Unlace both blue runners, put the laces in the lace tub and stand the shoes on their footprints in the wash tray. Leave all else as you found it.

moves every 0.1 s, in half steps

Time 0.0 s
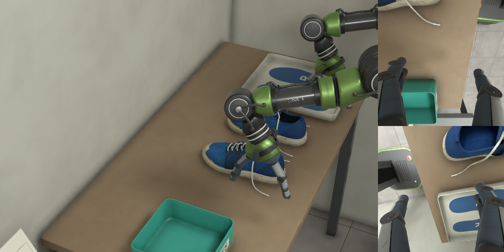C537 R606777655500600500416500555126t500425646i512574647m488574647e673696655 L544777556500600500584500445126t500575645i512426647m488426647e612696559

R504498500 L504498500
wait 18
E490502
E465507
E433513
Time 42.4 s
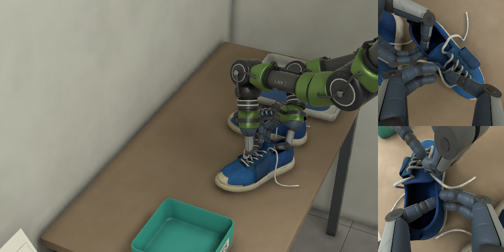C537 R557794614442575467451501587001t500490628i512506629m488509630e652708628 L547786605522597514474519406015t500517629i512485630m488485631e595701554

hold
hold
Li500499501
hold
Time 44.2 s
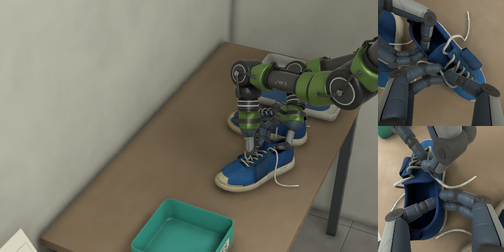C537 R557794614442575467451501587001t500490628i512506629m488509630e651708628 L547787605522597514474520406003t500515630i512491631m488498630e594701554

Lt500482487i500514491m500512491
Lt500484489m500511493
Li500513492
Lt500491495i500507497m500510494
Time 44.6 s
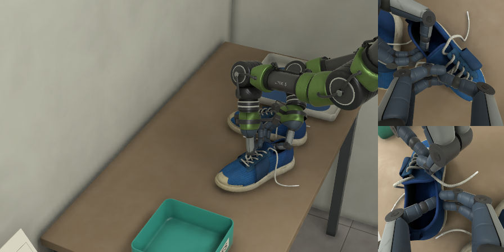C537 R557794615442575467451501587001t500490628i512506629m488509630e652708628 L547787605522597514474519405000t500505624i512499626m488501628e594701554

hold
Lm500511494
Lt500491495i500507497
L499496498
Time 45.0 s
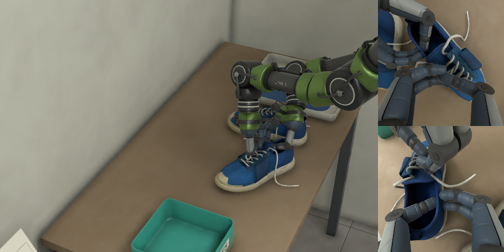C537 R557794614442575467451501587001t500490628i512506629m488509630e652708628 L547787605522597514474519406000t500505624i512500627m488501629e594701554

L497490499t500490494i500507496
L496484495
L493476494
L491468491i500507496
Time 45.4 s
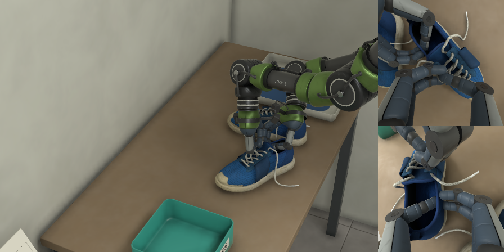C537 R557794615442575467451501587001t500490628i512506629m488509630e652708628 L546785605522597514474519406000t500505625i512501627m488501629e595701554

L489458490
L487450486
L485442481i500508495
L485434472501500502500t500490493
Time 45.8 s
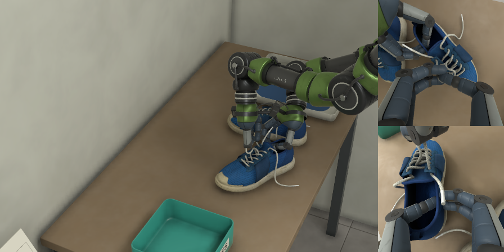C537 R557794615442575467451501587001t500490628i512506629m488509630e652708628 L544778603522597514474519406000t500505625i512501628m488501629e596702551

L484432465503502503500
L490448472i500507495
hold
hold
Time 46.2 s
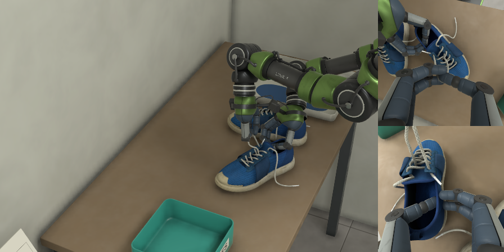C537 R557794614442575467451501587001t500490628i512506629m488509630e652708628 L542769598520597515473521406000t500505625i512501628m488501629e598704547

hold
hold
Lt500490494
L503502501t500497497i500499498m500503496
L503504503t500510502i500485502m500486500
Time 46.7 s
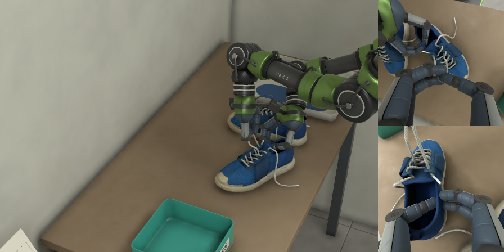C537 R557794614442575467451501587001t500490628i512506629m488509630e652708628 L542769598521597515473521406000t500505625i512499628m488500629e598704547

L505504506t500515504i500480503m500479502
L502490510t500521505m500474502
L501474513500502500500i500484501
L499466512504508498500i500490500m500491500
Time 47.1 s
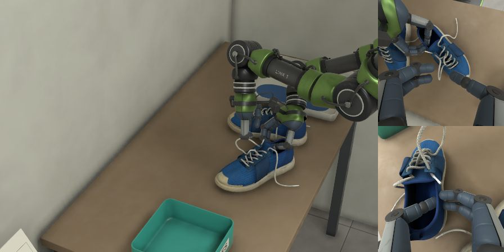C537 R557794615442575467451501587001t500490628i512506629m488509630e652708628 L542767600521597515472521406030t500525629i512479630m488476631e598704548

L498472510508518499500t500503500
L498488510512528497500
L498506510516538497500
L500518509518542496500
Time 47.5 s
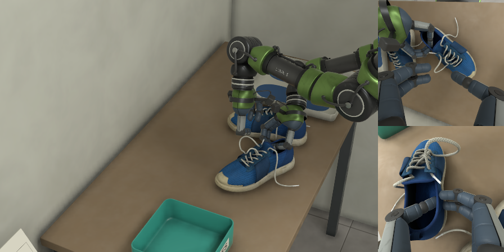C537 R557794615442575467451501587001t500490628i512506629m488509630e652708628 L542766602525595518458527413034t500526629i512475630m488475631e598704548

L500522509518544496500
L502524510520546495500
L500524511521546497500
L500524511521546497500
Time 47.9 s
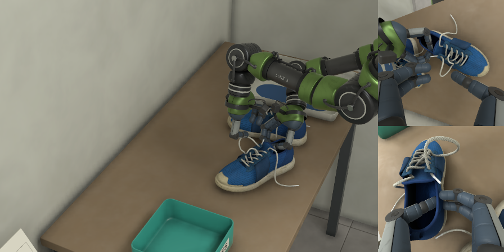C537 R557794615442575467451501587001t500490628i512506629m488509630e652708628 L542769603532592521439537430034t500526629i512475630m488475631e598705546

L500524511521546497500
L500522511521544497500
L500522511518542496500
L501516506513530499500
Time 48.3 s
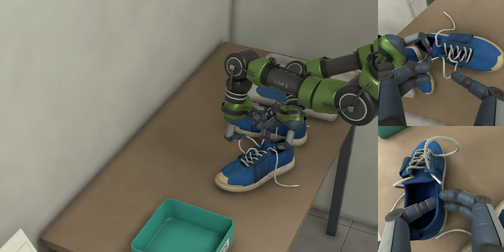C537 R557794614442575467451501587001t500490628i512506629m488509630e652708628 L542773605539589522425545451034t500526629i512475630m488475631e598705545

hold
hold
L503500501502502499500
hold
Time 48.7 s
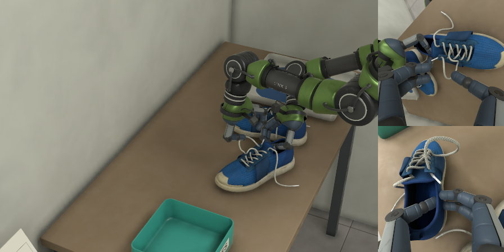C537 R557794615442575467451501587001t500490628i512506629m488509630e652708628 L542774605541589522423546456034t500526629i512475630m488475631e598705545

hold
L500500500
L501502497502492504500t500495500i500508500m500505500
L506504495505480511500i500510500
L509508491509466516500i500505500m500505500
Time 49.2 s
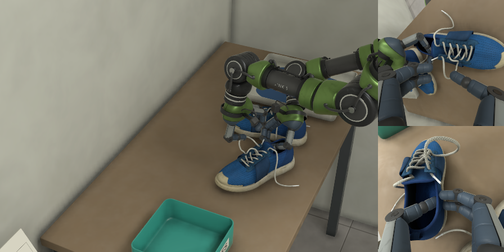C537 R557794615442575467451501587001t500490628i512506629m488509630e652708628 L542774605540589523424546454030t500524629i512478630m488477631e599705544

L514510492511458519500t500495500i500505500m500505500
L513510490511454519500t500495500m500505500
L513510490511454519500t500499500i500501500m500501500
L511510491512454521500t500494497i500505498m500505498
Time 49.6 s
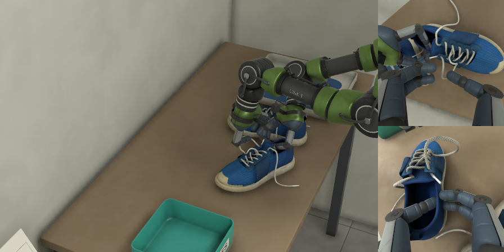C537 R557794615442575467451501587001t500490628i512506629m488509630e652708628 L544776604522591536432541439018t500518629i512484630m488483631e607709537

L512512492514454520500t500498499i500502499m500502499
L512512492514454520500t500493497i500505498m500506498
L514512492514456520500t500502502i500499501m500499501
L511514495510460517500t500502502i500498501m500499501
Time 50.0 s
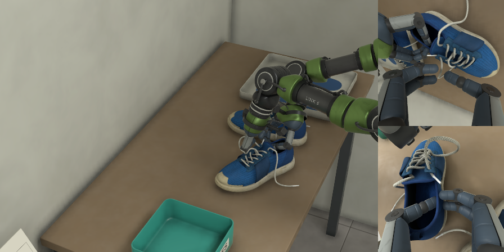C537 R557794615442575467451501587001t500490628i512506629m488509630e652708628 L545778603501589545445539426010t500514627i512487629m488486629e615710531

L509520500508468514500
L502528510504478509500t500501501i500498501
L498534516502488505500
L497532517
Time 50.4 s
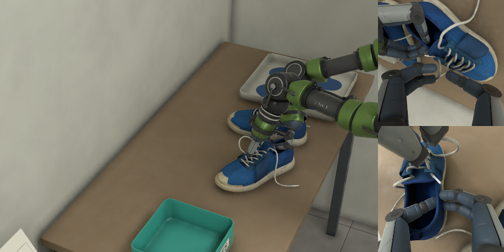C537 R557794615442575467451501587001t500490628i512506629m488509630e651708628 L546782604489587548454538420015t500517629i512485630m488485630e617711529

L499520512
hold
hold
hold
Lt500496500i500504500m500504500
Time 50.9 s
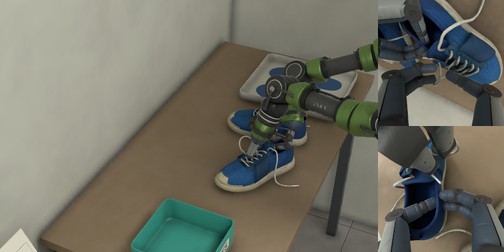C537 R557794615442575467451501587001t500490628i512506629m488509630e651708628 L545784606488587548455538419015t500517630i512485630m488485630e617710531

Lt500495500i500505500m500505500
Lt500495500
L500500500t500495500i500505500m500505500
Lt500495500i500505500m500505500
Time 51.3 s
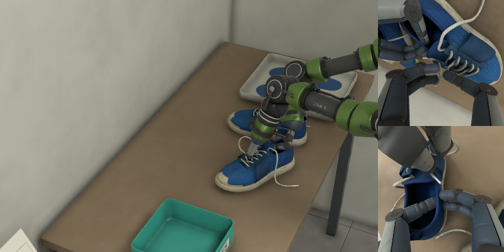C537 R557794615442575467451501587001t500490628i512506629m488509630e651708628 L545784606488587548455538419005t500511630i512489630m488489630e617710531

Lt500495500i500505500m500505500
Lt500495500i500505500m500505500
Lt500495500i500505500m500505500
Lt500494499i500506499m500505500
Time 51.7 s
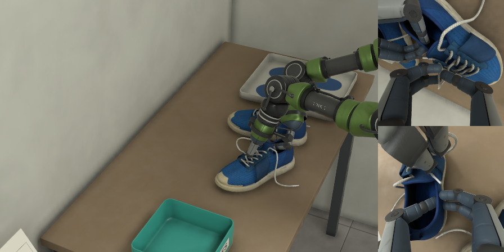C537 R557794615442575467451501587001t500490628i512506629m488509630e651708628 L545784606488587548455538419000t500507630i512493632m488495631e616710531

Lt500494499i500506499m500505500
Lt500495496i500505497m500503498
Lt500488491i500510494m500508495
Lt500482485i500515490m500512491
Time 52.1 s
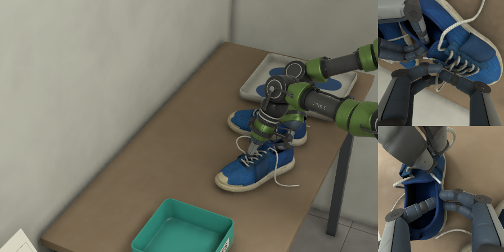C537 R557794615442575467451501587001t500490628i512506629m488509630e651708628 L545784606488587548455538419000t500505630i512494632m488498630e616710531

Lt500482485i500516489m500513491
Li500516490
Lm500510493
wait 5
L499496498
L499490498
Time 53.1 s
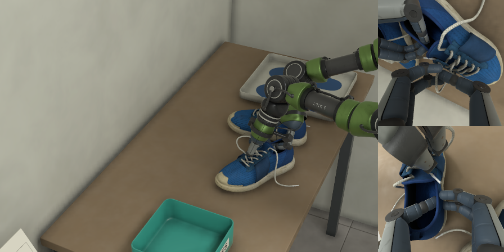C537 R557794615442575467451501587001t500490628i512506629m488509630e651708628 L545784606488587548455538419000t500504630i512494631m488500629e616710531

L496484495
L494476496
L489468494
L485460496
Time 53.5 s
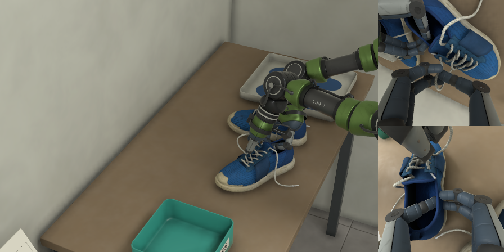C537 R557794615442575467451501587001t500490628i512506629m488509630e651708628 L544780605488587548455538419000t500503629i512494631m488500629e617710530

L482450495
L479440498
L475434503
L471428509
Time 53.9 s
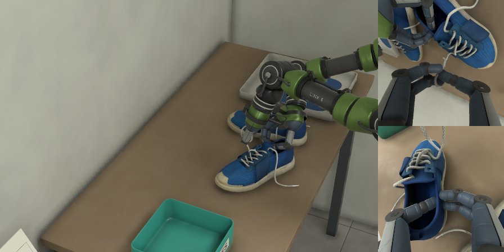C537 R557794615442575467451501587001t500490628i512506629m488509630e651708628 L541771605488587548455538419000t500503629i512495631m488500629e616710531

L464422516
L463422521
L473442519
hold
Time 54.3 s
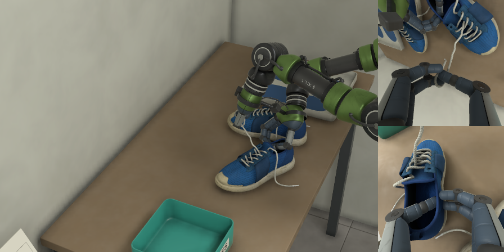C537 R557794615442575467451501587001t500490628i512506629m488509630e651708628 L536761608488587548455538419000t500503629i512495631m488500629e612710535

L495488504
hold
hold
hold
L485520524499508498500
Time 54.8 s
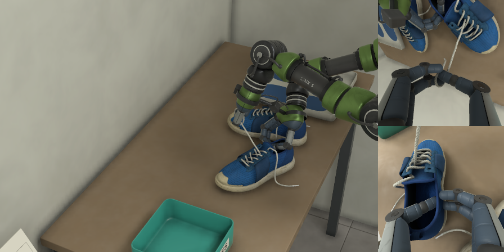C537 R557794615442575467452501587001t500490628i512506629m488509630e652708628 L535759608488587548455538419000t500503629i512495631m488500629e611709535

L469544549497514497500
L465564568494520496500
L470574575494520496500t500484487
L490576575494520496500
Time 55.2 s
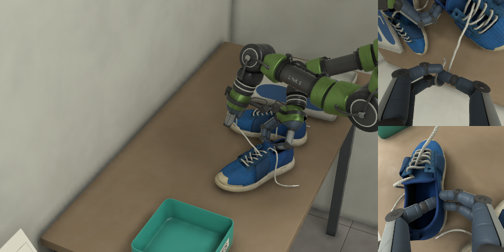C537 R557794615442575467452501587001t500490628i512506629m488509630e652708628 L530768617494588546448537423000t500503629i512495631m488500629e603706543

L506578572494518496500
L526576567496516495500
L540576563497514497500
L557572558497512497500
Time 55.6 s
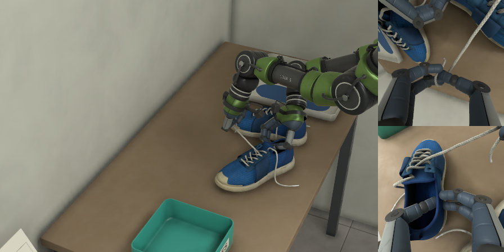C537 R557794615442575467452501588001t500490628i512506629m488509630e652708628 L533781628500590544442536427000t500503629i512495631m488500629e597702553

L565568552497510499500
L553548535
hold
L514510507
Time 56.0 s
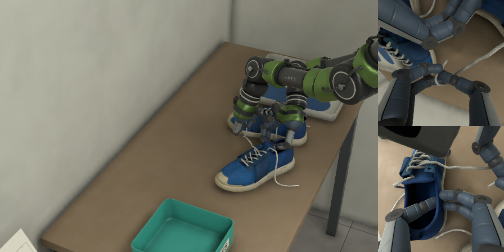C537 R557794615442575467452501588001t500490628i512506629m488509630e652708628 L541789634503590543439536429000t500503629i512495631m488500629e597700559

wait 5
L501500497
hold
hold
L499498498t500487489i500512492m500507495
Lt500501495i500500496m500494499
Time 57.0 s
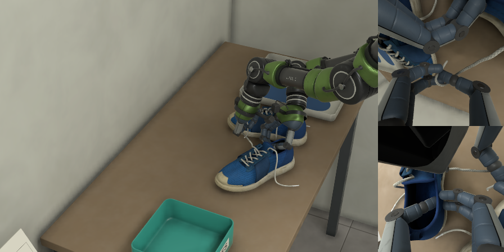C537 R557794615442575467452501588001t500490628i512506629m488509630e652708628 L542790635503590543439536429000t500503629i512495631m488500629e598700559

Lt500512499i500489499m500483501
L501500497t500517501i500483500m500478502
Lt500519502i500479501
Lt500516502i500486501m500487501
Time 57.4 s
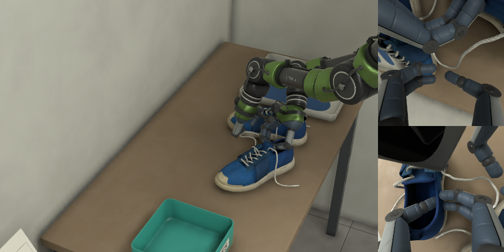C537 R557794615442575467452501588001t500490628i512506629m488509630e652708628 L542790635503590543439536429020t500518629i512481630m488482630e598700559

Lt500508500i500494500
Lt500504501
hold
hold
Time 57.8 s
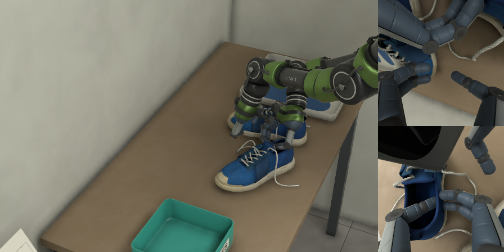C537 R557794615442575467452501588001t500490628i512506629m488509630e652708628 L542790635503590543439536429035t500527630i512475630m488475631e598700558

hold
L502498499
L505488498t500499500
L509472496499502498500
L510456484498506496500
L506444464497514493500
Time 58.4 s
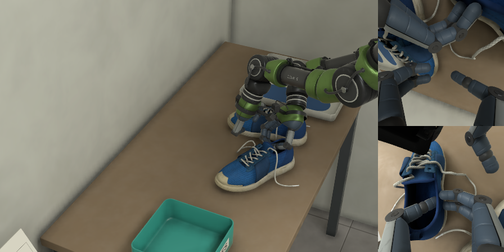C537 R557794615442575467452501588001t500490628i512506629m488509630e652708628 L542787634503590543439536429034t500526630i512475630m488475631e599701556

L500442436496522486500
L496446412494532481500
L494458395492538477500
L491470383491542475500
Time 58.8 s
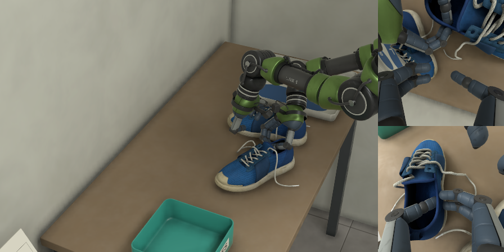C537 R557794615442575467452501588001t500490628i512506629m488509630e652708628 L543778622518591538432539438034t500526630i512475630m488475631e601705548

L491482377491542475500
L491488373491544475500
L494492393491536480500
L497496429494524487500
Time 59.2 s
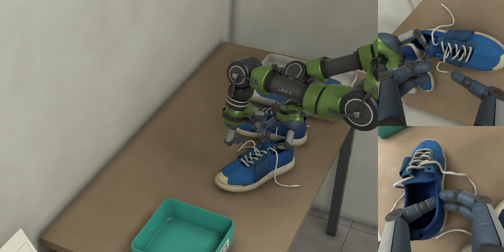C537 R557794615442575467452501588001t500490628i512506629m488509630e652708628 L542775603537589528425546452034t500526630i512475630m488475631e601706542

hold
hold
hold
hold
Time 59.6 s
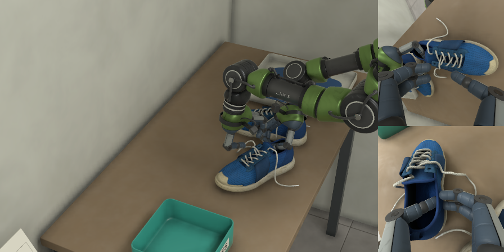C537 R557794615442575467452501587001t500490628i512506629m488509630e652708628 L542775598541588525424548455034t500526630i512475630m488475631e600706541

L508512499485506500500t500495500i500504500m500504500
L514526498470512501500t500488500i500512500m500512500
L520538500459516501500
L522542499454518501500t500495498i500503499m500503499
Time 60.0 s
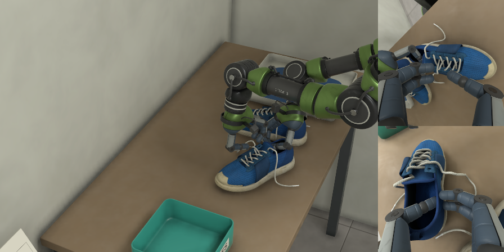C537 R557794615442575467452501587001t500490628i512506629m488509630e652708628 L543778598542590512422542454017t500517630i512483631m488483631e598705544

L523542498461514502500t500497500i500502500m500502500
L523542496470512502500t500496498i500503499m500503499
L522542495t500490495i500508497m500508497
L519540494t500499500i500501500m500501500
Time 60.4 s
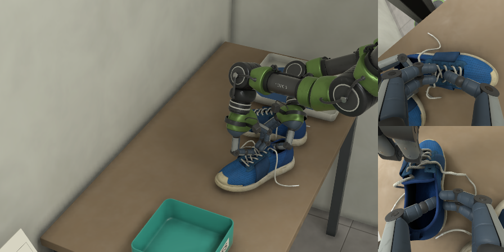C537 R557794615442575467452501588001t500490628i512506629m488509630e652708628 L546785597541591493419533452011t500513629i512485630m488486630e596702551

L514530496t500495498i500504499m500504499
Lt500505503i500499502m500498502
hold
Lt500506504
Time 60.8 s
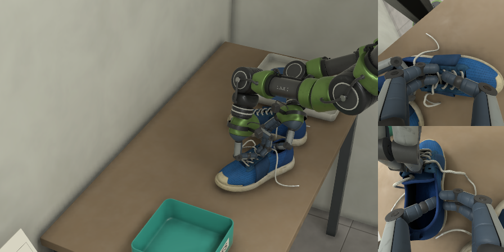C537 R557794615442575467452501587001t500490628i512506629m488509630e652708628 L548789596541591491418532453005t500510626i512488630m488488630e596702552

Lt500507504
Lt500507504m500498501
Lt500508505i500499500
L504506498499500498500
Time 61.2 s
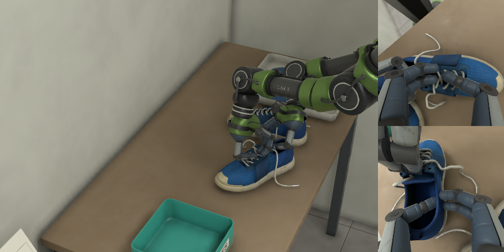C537 R557794615442575467452501587001t500490628i512506629m488509630e651708628 L548788596540591491418532452006t500511627i512488630m488487630e596702552

Lt500502504i500504500m500503501
Lt500499503m500504500
Lt500498502i500505500m500505500
Lt500498502i500505500m500505500
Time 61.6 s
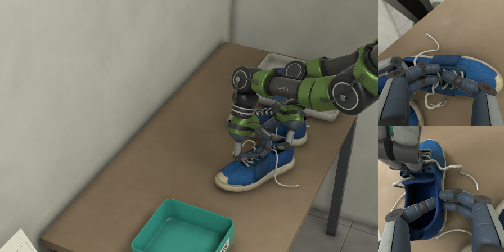C537 R557794614442575467451501587001t500490628i512506629m488509630e651708628 L548788596540591491418532452001t500509627i512491630m488490631e596702552

Lt500503502i500505500m500505500
Lt500503502i500505500m500505500
Li500505500m500506500
Li500505500m500506499
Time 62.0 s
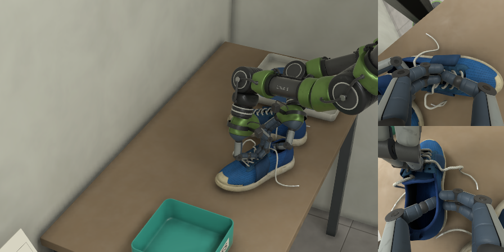C537 R557794615442575467451501587001t500490628i512506629m488509630e651708628 L548789596541591491418532452000t500509627i512496631m488494631e596702552

Li500500499m500501499
Lt500495498i500504497m500505496
Lt500489494i500508494m500510493
Lt500485490i500512492m500514491
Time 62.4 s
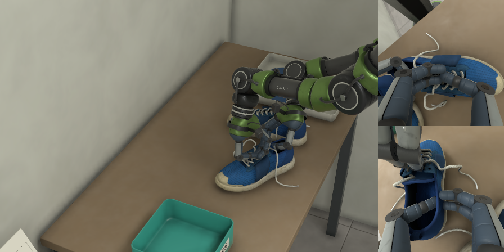C537 R557794615442575467451501587001t500490628i512506629m488509630e651708628 L548789596541591491418532452000t500506626i512500629m488497630e596702552

Lt500488492m500512492
Lm500512493
hold
Lt500489493i500509495
L501500497
L501498497
Li500509494
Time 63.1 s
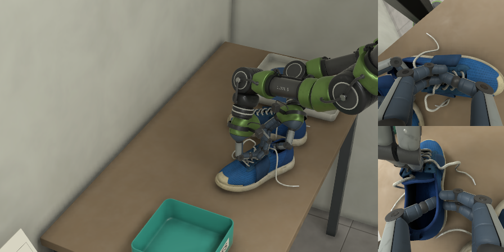C537 R557794615442575467451501587001t500490628i512506629m488509630e652708628 L548789597541591491418532452000t500505626i512502629m488497630e596702552

L501498497m500513492
hold
hold
Lt500488492
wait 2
L499498498
L497498499
L495496498
L495496498
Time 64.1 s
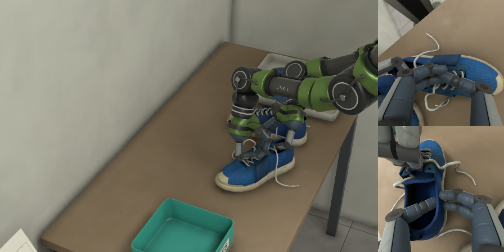C537 R557794615442574467451501587001t500490628i512506629m488509630e652708628 L548789596541591491418532452000t500505626i512502629m488497630e596702552

L493494499
L491492500i500510493
L490492502
L488490503
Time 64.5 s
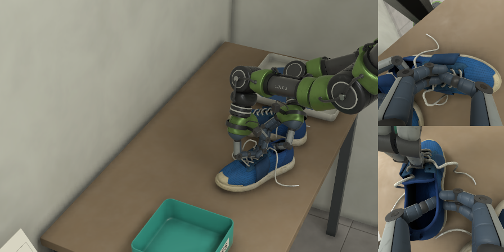C537 R557794615442574467451501587001t500490628i512506629m488509630e652708628 L547788596541591491418532452000t500505626i512502629m488497630e595702552

L485490507m500514491
L481488511
L478488514
L477488517
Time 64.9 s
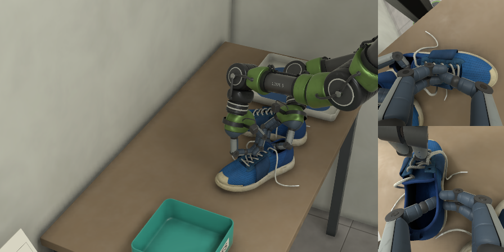C537 R557794615442575467451501587001t500490628i512506629m488509630e652708628 L544786598541591491418532452000t500505626i512502629m488498631e593700554

L483492512
hold
hold
L498496501t500488491
